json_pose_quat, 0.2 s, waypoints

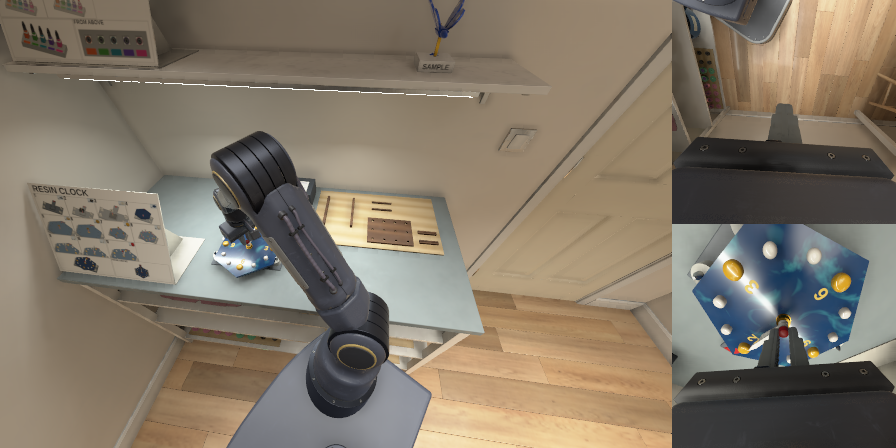R 543 -257 75, 21 -1 -98, 6 100 0, 12. L 171 381 251, 1 0 -100, -48 88 -1, 0. Base. Head -54 49. Camera 17 -62 687, 39 -53 -75, -81 -59 0
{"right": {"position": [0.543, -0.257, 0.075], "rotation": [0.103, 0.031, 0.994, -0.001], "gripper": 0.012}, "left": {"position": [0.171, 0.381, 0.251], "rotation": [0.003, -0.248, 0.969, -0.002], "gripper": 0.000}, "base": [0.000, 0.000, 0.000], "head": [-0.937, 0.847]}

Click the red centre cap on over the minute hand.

{"right": {"position": [0.543, -0.258, 0.076], "rotation": [0.101, 0.030, 0.994, -0.002], "gripper": 0.000}, "left": {"position": [0.171, 0.380, 0.251], "rotation": [0.003, -0.248, 0.969, -0.001]}, "head": [-0.935, 0.847]}
